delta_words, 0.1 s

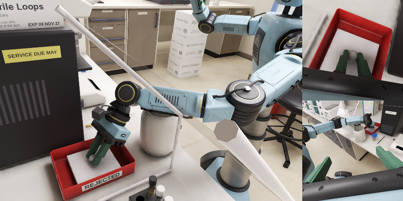R 166 96 1060, -8 45 -89, -100 1 9, 110. L -126 468 460, -44 81 -39, -65 2 76, 22. Camera 508, 4 50 86, 100 -8 0

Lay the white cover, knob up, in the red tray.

R right 0 L right 1 down 9 away 1 close 22
